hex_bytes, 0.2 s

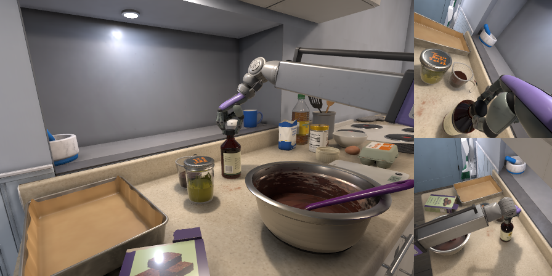R 74 138 737, 0 100 1, -98 0 18, 26, tips 14 23 122, 23 65 123, 7 64 123, -8 28 64, -17 31 57. Camera 1221, -1 21 98, 100 5 0

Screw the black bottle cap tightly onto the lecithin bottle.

80D8018027F7810630E2E800800800800800800800800800800800800800800800
